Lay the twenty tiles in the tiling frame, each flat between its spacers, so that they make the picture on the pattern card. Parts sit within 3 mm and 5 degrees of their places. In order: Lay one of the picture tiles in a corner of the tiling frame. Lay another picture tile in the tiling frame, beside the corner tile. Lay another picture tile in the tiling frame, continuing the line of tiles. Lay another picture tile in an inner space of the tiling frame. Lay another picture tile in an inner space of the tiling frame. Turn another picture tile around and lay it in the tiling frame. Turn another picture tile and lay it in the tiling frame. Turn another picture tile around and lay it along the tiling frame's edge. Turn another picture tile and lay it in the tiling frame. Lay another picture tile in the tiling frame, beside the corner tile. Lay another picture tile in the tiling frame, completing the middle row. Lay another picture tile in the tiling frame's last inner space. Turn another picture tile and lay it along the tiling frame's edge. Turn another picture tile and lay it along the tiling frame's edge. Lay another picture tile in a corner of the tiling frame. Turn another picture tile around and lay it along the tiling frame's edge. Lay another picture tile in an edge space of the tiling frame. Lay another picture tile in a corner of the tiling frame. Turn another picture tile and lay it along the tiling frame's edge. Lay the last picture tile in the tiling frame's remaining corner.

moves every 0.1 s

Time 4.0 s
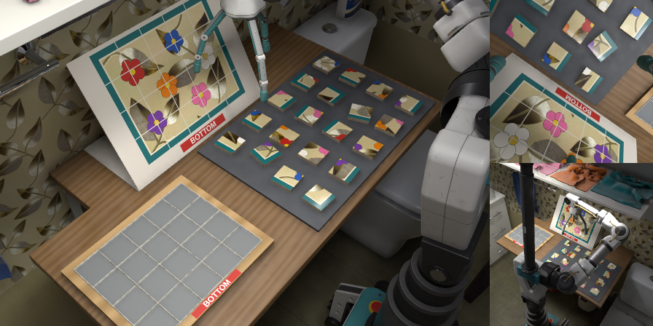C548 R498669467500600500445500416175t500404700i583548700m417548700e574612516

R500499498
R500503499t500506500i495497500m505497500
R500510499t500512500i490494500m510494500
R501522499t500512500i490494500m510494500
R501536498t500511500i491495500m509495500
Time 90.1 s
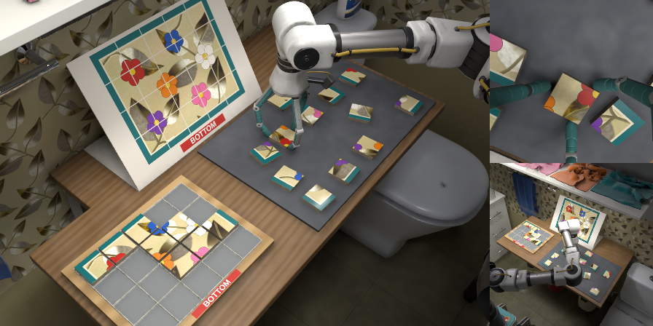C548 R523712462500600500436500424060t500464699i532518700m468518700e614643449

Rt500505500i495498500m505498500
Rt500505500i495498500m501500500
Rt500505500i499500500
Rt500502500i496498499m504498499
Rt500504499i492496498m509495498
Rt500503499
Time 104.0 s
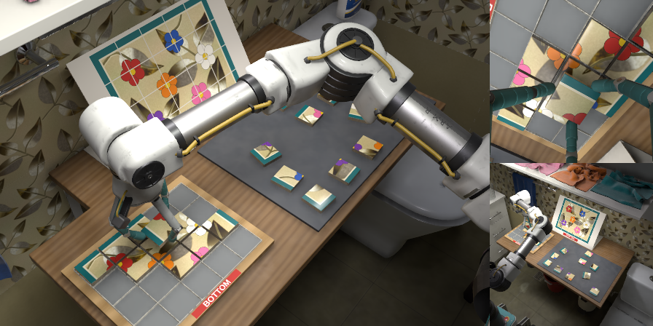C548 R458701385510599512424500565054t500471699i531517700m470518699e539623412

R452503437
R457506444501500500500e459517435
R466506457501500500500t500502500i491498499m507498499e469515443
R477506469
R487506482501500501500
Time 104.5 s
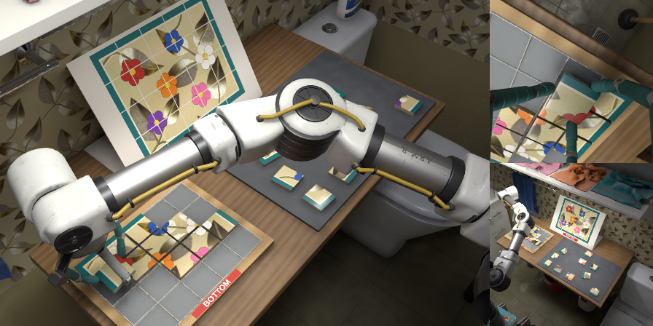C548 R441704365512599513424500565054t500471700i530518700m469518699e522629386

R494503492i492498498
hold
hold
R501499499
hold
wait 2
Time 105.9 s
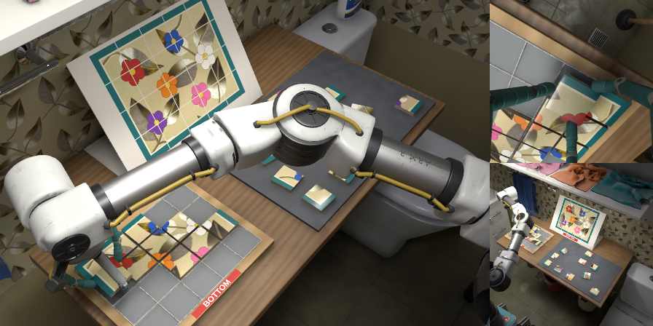C548 R441705365511599513424499565054t500471700i530518699m469518699e521630384

R500502495498503498500i494498499m506498499
R500505495
R500507496t500501500i495498499m505499499
R501507498
R501507499i495499499
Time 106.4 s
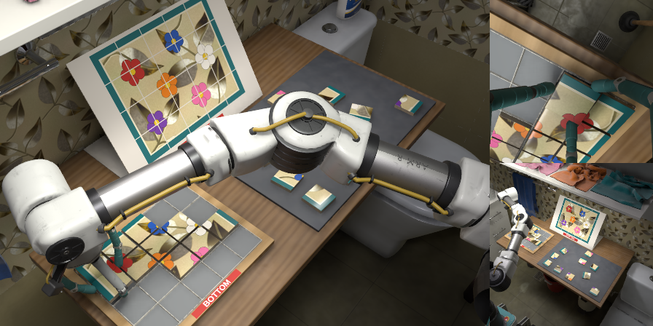C548 R440708363513599511426502567055t500470699i531518699m469518699e520632382

R501505499t500501500
Ri496499500m503499500
R501499499t500501500i499500500m501500500
R501497499t500499500i501500500m499500500
Rt500498500i501500500m499501500
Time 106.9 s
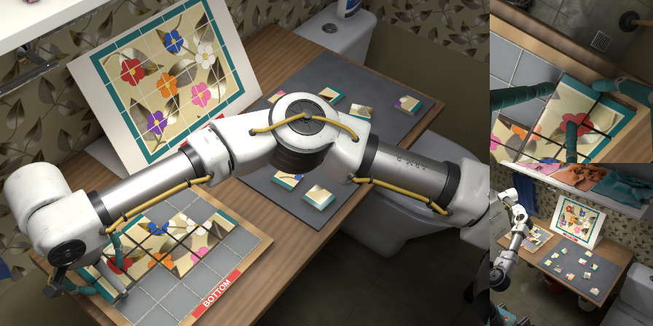C548 R440708363513599511426502567057t500469699i532518700m468519700e520633383

R501497499t500497500i501501500m498501500
Rt500494500i503502500m497502500
Rt500491500i505503500m495503500
Ri503502500m497501500
Rm499500500
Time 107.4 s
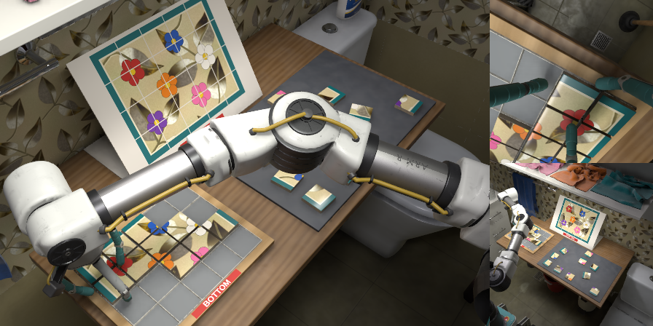C548 R440708363513599511426502567070t500460699i536521700m464521699e520633383

R501495499
R501489499
R503484502
R506484507
R514486519e512489522
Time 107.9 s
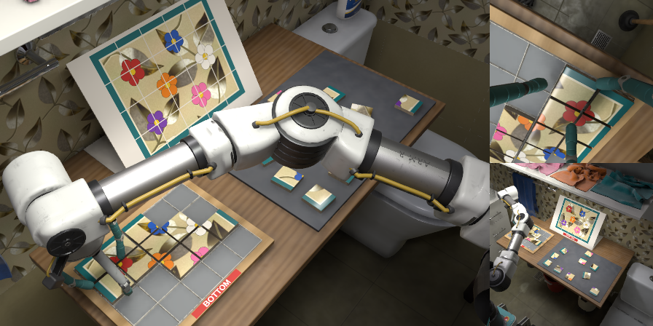C548 R441704365513599511426502567070t500459699i536521700m464521699e521631384

R522488533499500501500e519488540
R531491548e530487555
R538494559498500502500e537490564
R542495565498500502500e545492566
R544497568498500501500e548496562
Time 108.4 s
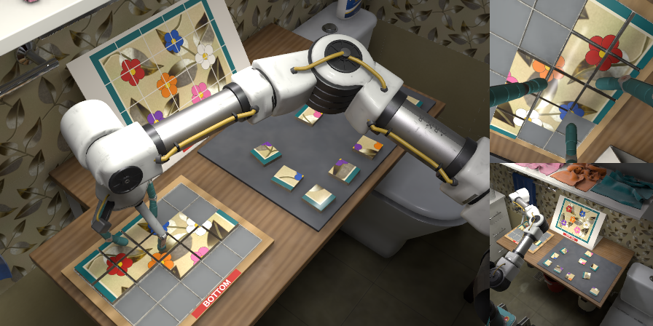C548 R456701388510599509426501567070t500459699i536521700m464521699e535625407

R544498568498500501500e549499556
R544499568498500501500e549501550
R543499567498500501500e550503545
R543499567498500501500e553506542
R543499567499500501500e553506537
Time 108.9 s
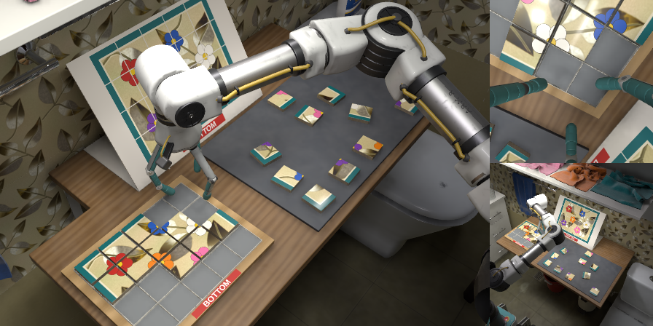C548 R475701418507600506425501567070t500459699i536521700m464521699e558625429

R544499568499500501500
R544498568499500501500
R543498568499501502500
R543499567499501502500e548510521
R543498567499500502500e546509517
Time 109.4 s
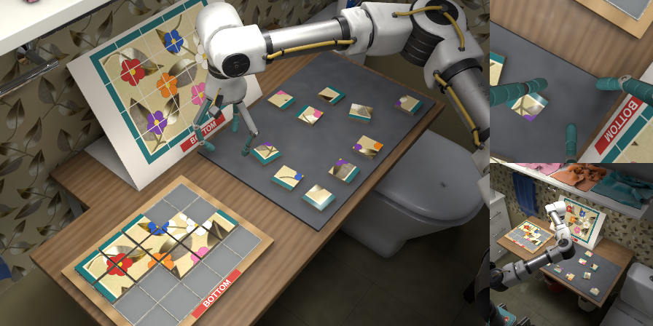C548 R494701448504600504426501567070t500459699i536521700m464521699e581629442

R543498567499500501500e540508513
R543499568499500501500e537511511
R543501568499500501500e533513509
R544502568499500502500e529513508
R541503563e523510505
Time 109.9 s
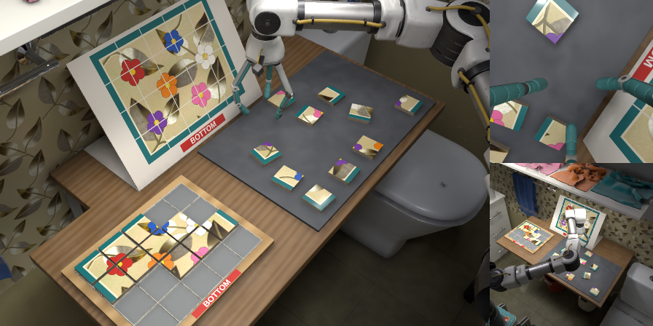C548 R513701477501600501426500567070t500459699i536521700m464521699e598633447

R537504556499500501500
R529504544
R521506530
R512504518
hold
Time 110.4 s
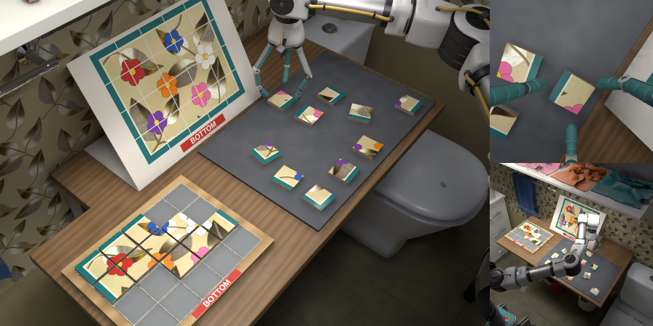C548 R523704494501600500426501567070t500459699i536521700m464521699e603636448

hold
hold
R500499498500500501500
hold
hold
R500507498500501500500
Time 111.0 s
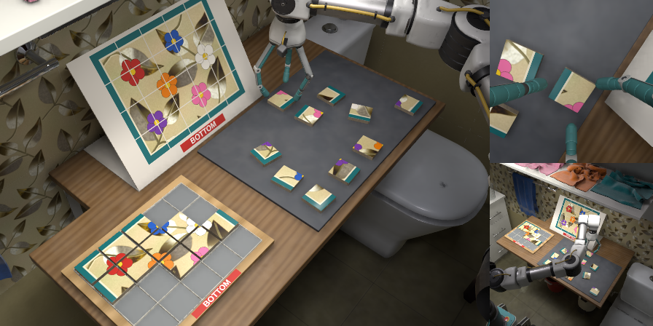C548 R523704494500600500426500567070t500459699i536521700m464521699e604636448

R500514498501502500500
R500518498
R500516498
R500511498500500500500
R500506498t500503500i497498500m502499500
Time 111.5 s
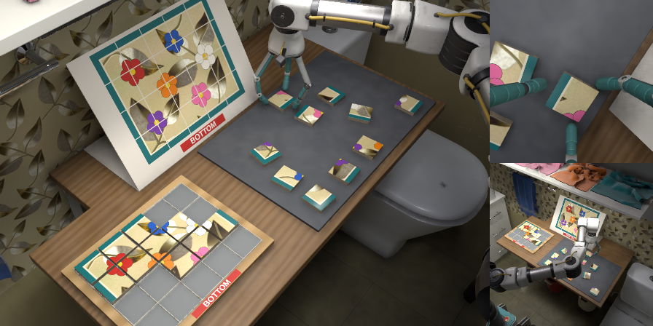C548 R523711494500600500427500568070t500459699i536521700m464521699e604639448

Rt500505500i496497500m504498500
R500500498i496497500m504497500
Rt500505500i495497500m504497500
Rt500505500i495498500m504497500
Rt500505500i495498500m501500500
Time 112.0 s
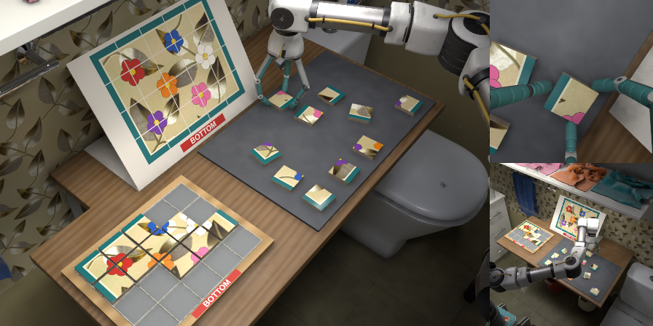C548 R523712494500600500427500568058t500467699i531517700m468518700e604639448

Rt500505500i499500500m500501500
Rt500502500i496498499m504499499
Rt500504499i492496498m509495498
Rt500503499
Rt500504499i492496499
R500494497
R499487493
R494477479m508496499e501490498
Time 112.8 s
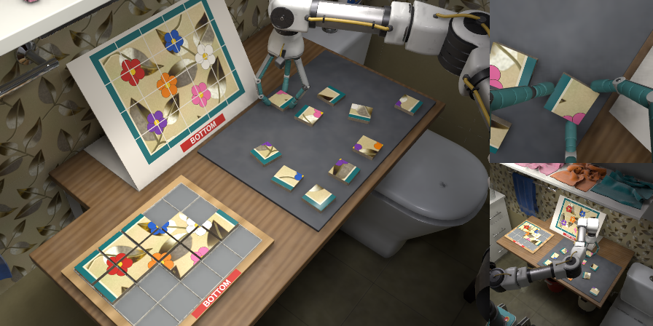C548 R523711493500600500427500568054t500470699i530517700m469517699e604639448

R487468457e501487498
R481469437500499500500e500484498
R476478424
R474488419
R474495417
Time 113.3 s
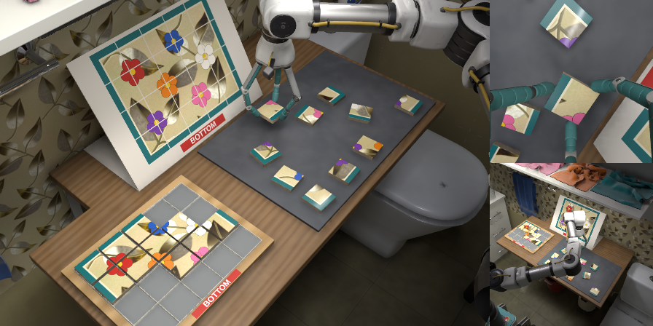C548 R514701468500600501426499567054t500470699i530517700m469517699e604633447

R475497417499499500500e482491496
R475498417i492498498e477490495
R474498417e470488493
R474499417e467491492
R474499417499499500500e462489489
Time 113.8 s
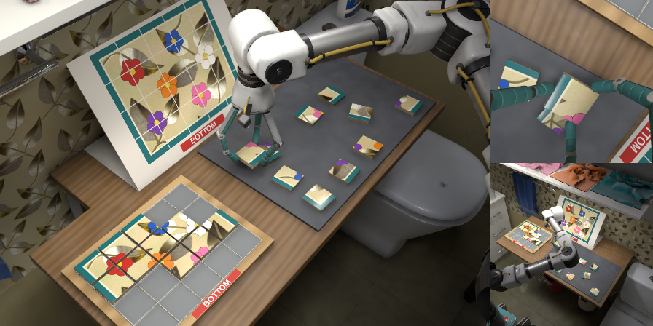C548 R502701433500600501426500567054t500470699i529517699m468517700e593628445

R475499417e460490487
R475499417e455489483
R474500417500499500500m508498499e452489479
R474501417e451490476
R474501417e449492472
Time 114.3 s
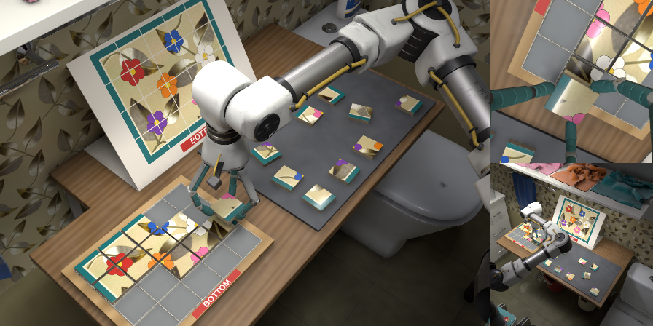C548 R490701398501600501425500566054t500470699i529517699m469518700e572622437

R476502422499499501500e452494471
R479506430e456497471
R483507445
R488506461
R494505476
